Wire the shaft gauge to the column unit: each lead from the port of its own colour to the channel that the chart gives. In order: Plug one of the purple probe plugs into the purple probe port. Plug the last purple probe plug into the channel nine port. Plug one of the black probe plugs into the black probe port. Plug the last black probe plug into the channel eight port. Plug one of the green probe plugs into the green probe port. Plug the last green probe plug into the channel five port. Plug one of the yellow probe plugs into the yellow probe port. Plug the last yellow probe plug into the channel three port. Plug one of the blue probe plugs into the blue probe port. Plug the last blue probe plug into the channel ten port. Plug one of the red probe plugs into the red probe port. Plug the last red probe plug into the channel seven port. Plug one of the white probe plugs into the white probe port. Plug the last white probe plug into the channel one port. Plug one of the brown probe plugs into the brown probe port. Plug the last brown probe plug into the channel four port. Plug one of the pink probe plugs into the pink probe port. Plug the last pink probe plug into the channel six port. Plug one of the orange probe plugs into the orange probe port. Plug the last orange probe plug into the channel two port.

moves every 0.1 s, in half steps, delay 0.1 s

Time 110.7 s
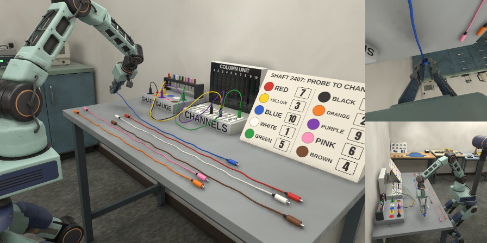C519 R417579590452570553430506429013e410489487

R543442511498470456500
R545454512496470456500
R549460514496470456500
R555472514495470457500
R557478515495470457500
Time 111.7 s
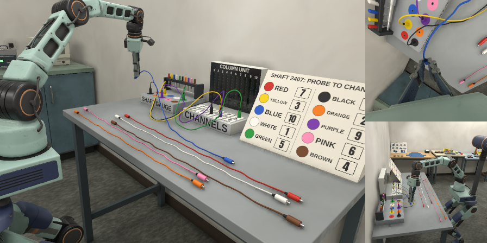C519 R448560597504595530504530405013e405499499

R563500513498470456500
R561502513498472456500
R563502513496472456500
R565508513496470456500
R567514513497470458500
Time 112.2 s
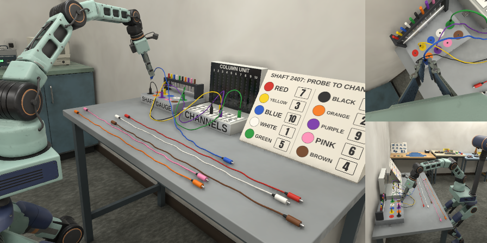C519 R464560600531590532538519409013e402500501

R577530512497472460500e491508509
R583550515497476466500
R561568511498486480500
R534574505501496492500
R512556501
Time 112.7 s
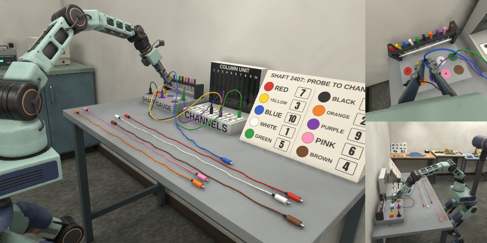C519 R484572604550577539561500421013e402505505

R504534498
hold
R498506500
hold
hold
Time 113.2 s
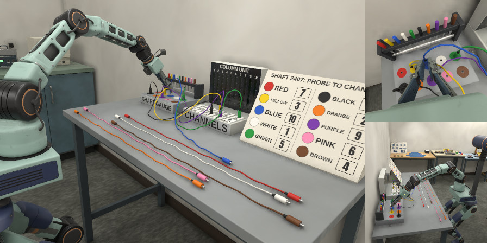C519 R484579604551577539561500421013e402507505

hold
R500504500
R500510500
R500512500
R498512500
R500514500
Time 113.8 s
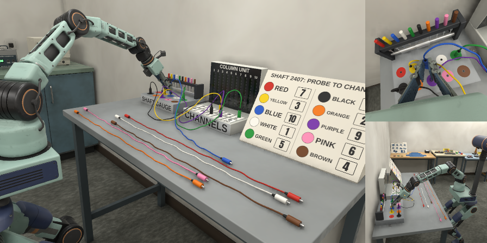C519 R484581605551577539561500421012e402507506

R500518500
R500524498
R498534498498500502500
R496540498496500504500
R496546498
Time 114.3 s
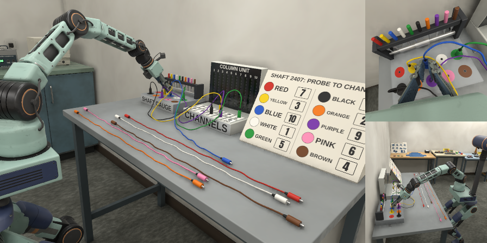C519 R484583604552576540561500421013e402508506

hold
R496542498493502507500
hold
hold
R498524498496500504500
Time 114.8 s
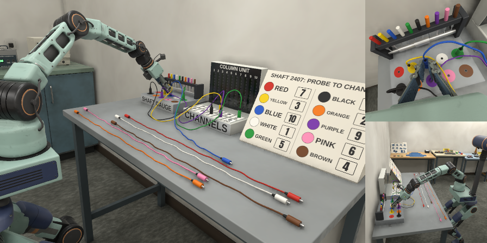C519 R484584605551576540561501421012e402508507

R498510498
R498504498496500502500
R498498500
hold
R500496500500500500511
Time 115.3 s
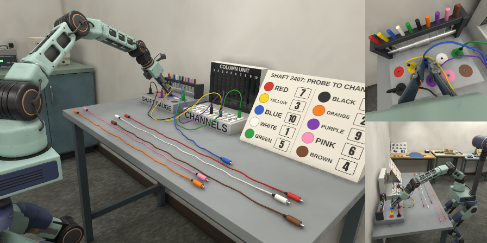C519 R484584605551577539561500421013e402508507

hold
hold
hold
R498498498
R491484493
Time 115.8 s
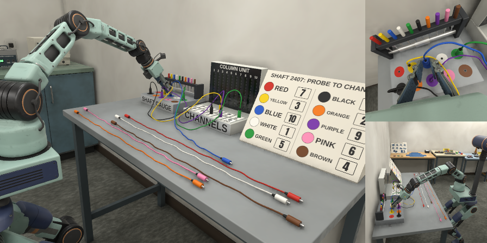C519 R484584605551577539561500421024e402508506

R483462485
R473436464
R469422441496498502500
R475422416488494503500
R488438397480488502500
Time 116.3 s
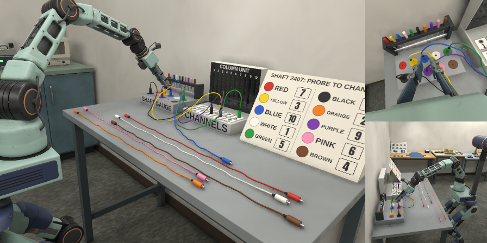C519 R478567592549578537563497422024e396492494

R499458388470480504500
R507470384461474507500
R515480385457470507500
R519488391455470506500
R523492391453468506500
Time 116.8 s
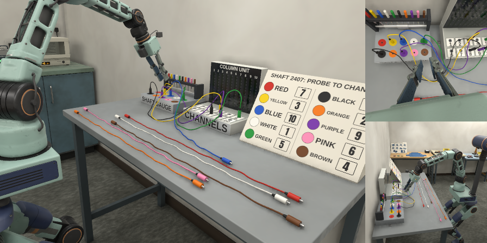C519 R479559564541588523578479441024e400481480

R527496392453468506500
R530498394455470506500
R532504396455470506500
R538508399455470506500
R540510399455470506500e517508507
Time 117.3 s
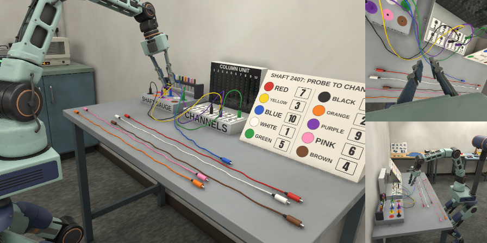C519 R487559535534594495592466479024e405479474

R542512399455468506500
R544514399456468504500
R546514399456470504500
R542516403456470504500
R542516403456470504500
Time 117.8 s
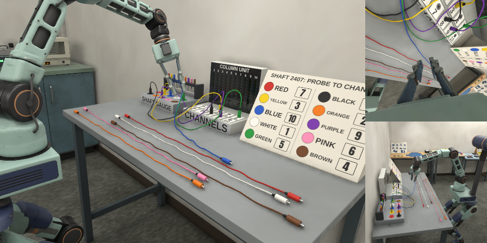C519 R499562508535588467593471521024e410480475

R542516401457470505500
R544518399457470505500
R544520399457470505500
R546530395462474503500
R548540398470478502500
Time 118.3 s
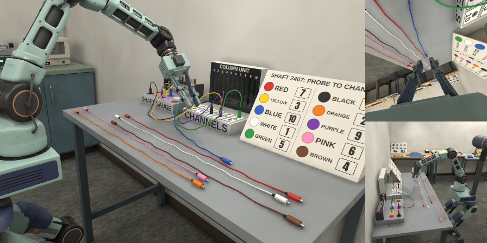C519 R511568480544572446583491555024e413481474

R548558403478484502500
R547572415488492501500
R539578437496496500500e536532525
R527572458
R518550479
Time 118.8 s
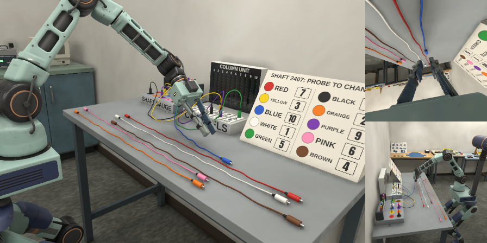C519 R523586458549564441577501564024e422487478

R509528491
R502510498
R500504500500500500500
hold
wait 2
R508502495
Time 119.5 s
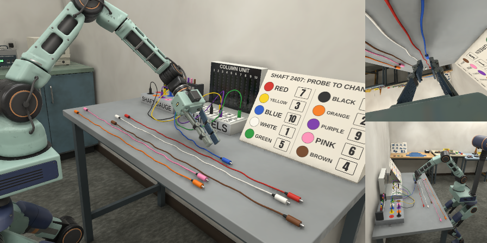C519 R525591456549564441577500564024e425491480

R517506485
R528514474
R535518469500502500500
R533526468
R526530474
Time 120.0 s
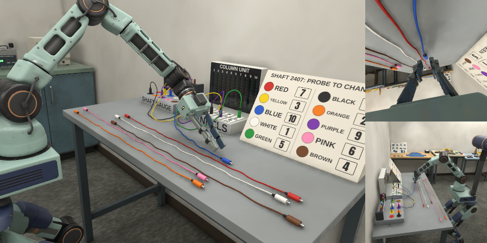C519 R531594451548564441577500563024e430493480

R515524483
R509514493
R506508500
R507504507
R506504506
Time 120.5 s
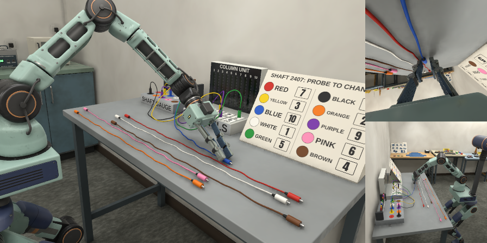C519 R535599447548564441578500563024e435498481

R504504502
R500506500
R500506500
R500504500
hold
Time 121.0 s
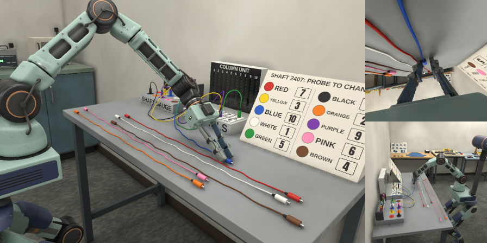C519 R536600448548564441578500563024e436499481

hold
R500504500500500500476
hold
hold
hold
hold
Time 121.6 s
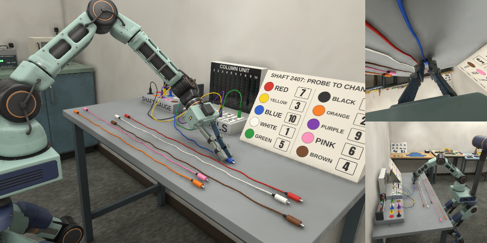C519 R536600448549564441577500563013e435499481

hold
hold
hold
R496482504
R493456511
R492420519508504501500
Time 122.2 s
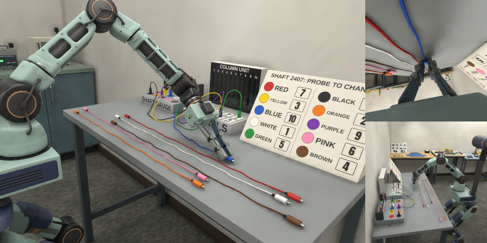C519 R535598448549564441577500563013e435498481

R490396523516510501500
R490394523530520500500
R492408525542526501500
R492422525548528502500
R490432527548530502500
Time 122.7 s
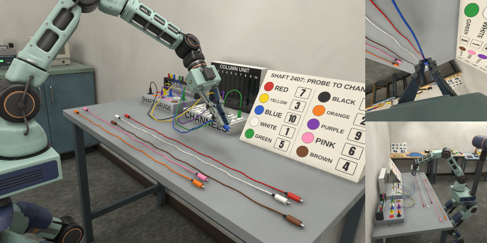C519 R533572455540578452586486549013e428484467

R487442537548530502500
R484456545546528502500
R490474555546528500500
R497490564548530500500
R507502565546528502500
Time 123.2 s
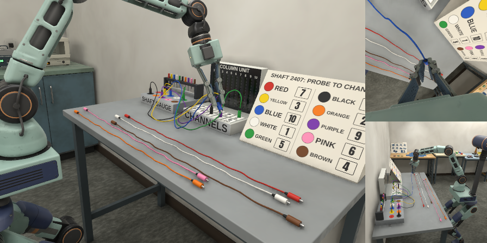C519 R530559467530594482595472513013e426479456

R519504566548528502500
R525502562548528500500
R529500561548528500500
R531502561548528500500
R535504559548530500500
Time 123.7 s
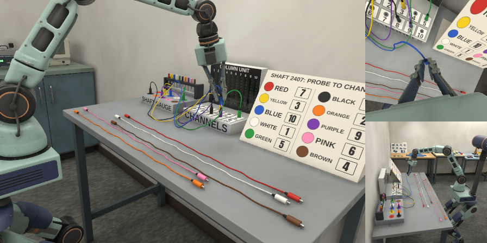C519 R535560485528595517594477475013e431481453

R535506559548530500500
R535512559546528500500
R541530569544526500500
R542550574540524499500e536528507
R532572555524516500500
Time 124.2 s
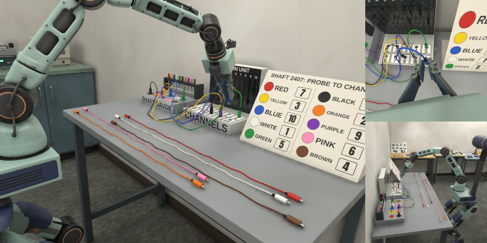C519 R545564503535581547583496445013e438484450

R518582531510506499500
R505564510
R500538500
R498514500
hold
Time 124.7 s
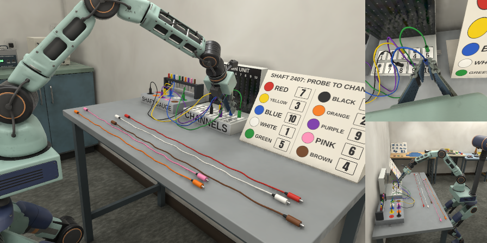C519 R549579509538577552581500441013e445491451

hold
R500500498
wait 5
R500502500
R500506500
R500510500
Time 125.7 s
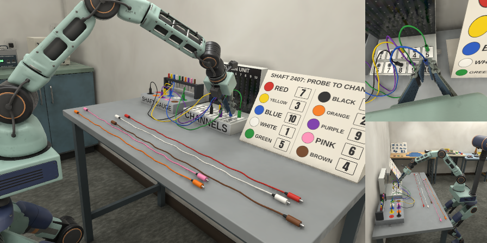C519 R549579509538577552581500441013e445491451

R500514500
R500518500
R498524500
R498532498498502502500
R498534498
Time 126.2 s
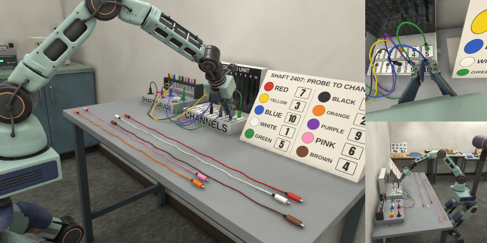C519 R549582509538576552581500441013e446492451

R498534498496500504500
R498532496
hold
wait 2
R500520498
R500508498498500504500
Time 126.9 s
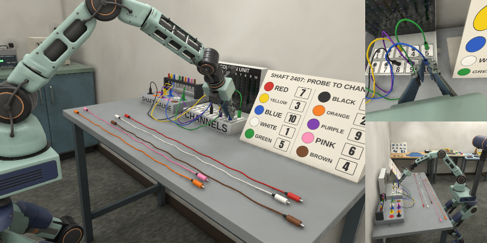C519 R549583509539576552580499441013e447492450

R500502498
R500498498
R500496500
R500496498500500500511
hold
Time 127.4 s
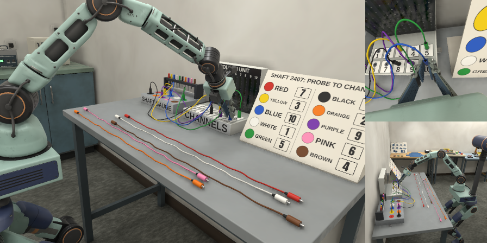C519 R549583509538577552580500441013e447492451

R500498500
hold
R500498500
R495482492
R485462481
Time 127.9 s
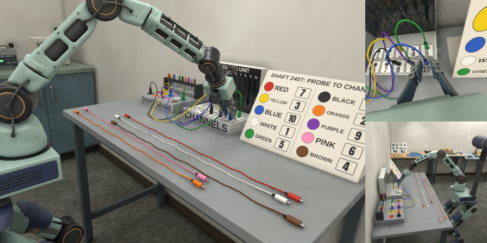C519 R548582509538577552581500441024e446491450

R466434469500504506500
R449418464499510512500
R430422470500518524500
R419436482499528536500
R422456492497532542500
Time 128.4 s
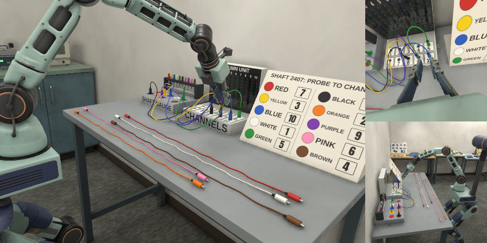C519 R538566501535580549575507435024e433481448

R426472500499532544500
R427484506499532544500
R425488510499534544500
R426492516499534544500
R428498518499532544500
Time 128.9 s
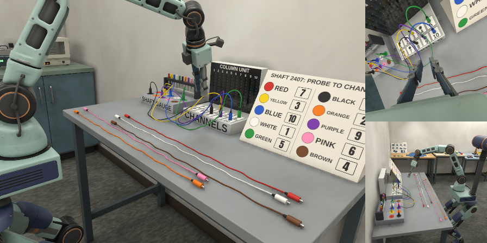C519 R517558501515590540544530415024e424476451

R430504523499532544500
R430506527499534544500
R430508529499532544500
R432510529499532544500
R433514533499532544500
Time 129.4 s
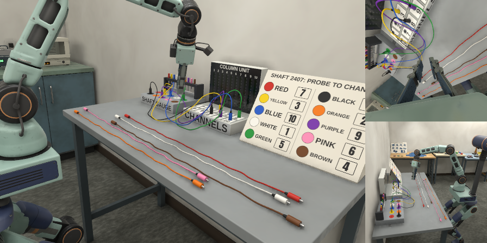C519 R497559507490592538501538408024e423477454

R435516533499532542500
R437518533499532542500
R437518533501534542500
R437522535501534542500
R439524535499532542500
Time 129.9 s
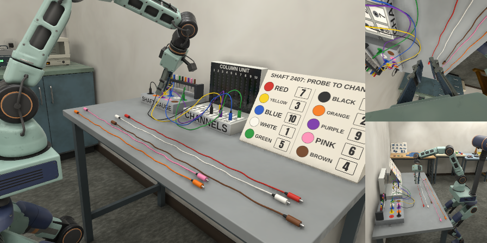C519 R478564517465582545454527415024e425479458

R437530537499532542500
R437540537501532542500
R432558543501528536500
R432576549500522528500e508516531
R444580546499512516500
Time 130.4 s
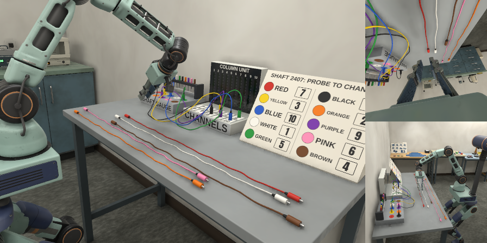C519 R462574526452567556428506431024e426480460

R465572533
R480552521
R491528511
R496510504
hold
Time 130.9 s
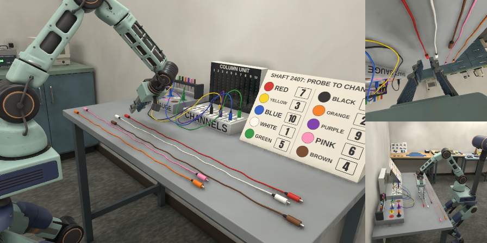C519 R452590535450564558424500435024e429485467

R500500500
hold
hold
R493504507
R485510515
R474516528
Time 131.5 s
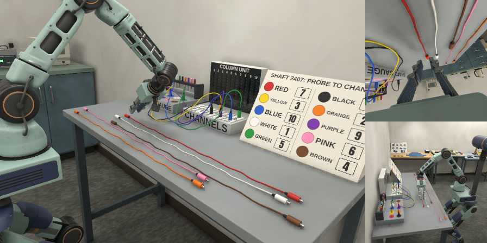C519 R452590535450564558424500435024e429485468

R467524536
R467532536
R472534530
R485528517
R491518507
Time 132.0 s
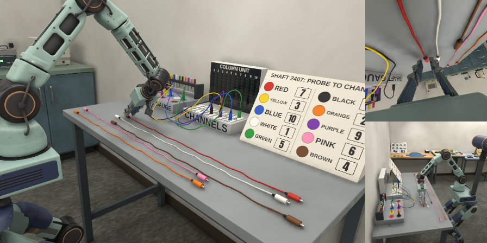C519 R444597544450564558424500435024e429488472

R498508502
R498504500500498500500
hold
R498504500500500500490
R498504500500500500490
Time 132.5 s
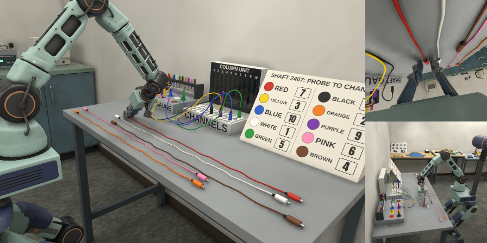C519 R443599544450564558424500435024e429489473

R500504502498500500490
R502504502498500500485
hold
hold
hold
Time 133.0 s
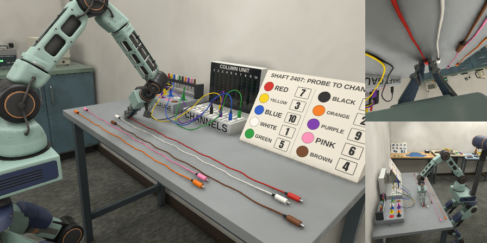C519 R442599544450564558424500435013e429489473

hold
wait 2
R504484504
R505458510500500498500
R506424521500496494500
R508402529501492490500
